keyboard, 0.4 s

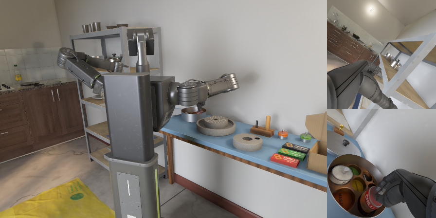R 243 474 1558, 10 96 26, 17 -28 95, 5, tips 13 30 103, 20 45 105, 5 49 105, -8 36 47, -19 35 43. L -305 133 1580, 41 15 90, 90 6 -42, 81, tips 13 10 103, 18 -89 104, 3 -89 105, -11 -90 102, -24 -88 86. Base. Camera 556, -1 28 96, 100 5 0

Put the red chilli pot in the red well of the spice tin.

R> f18 x5
